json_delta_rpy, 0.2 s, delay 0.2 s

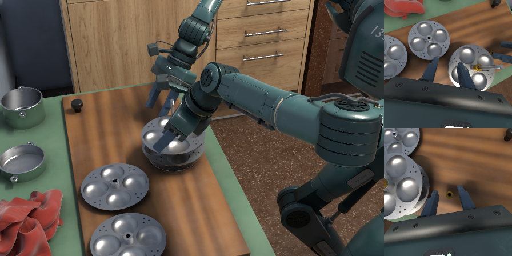R 572 -110 846, 47 33 -82, 58 -82 0, 44. L 562 93 908, 52 -24 -82, -42 -91 0, 44. Base. Camera 581 986 1611, -7 -79 -60, -100 9 0

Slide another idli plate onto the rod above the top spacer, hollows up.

{"left": {"position": {"x": 38.2, "y": 5.9, "z": -13.9}}}
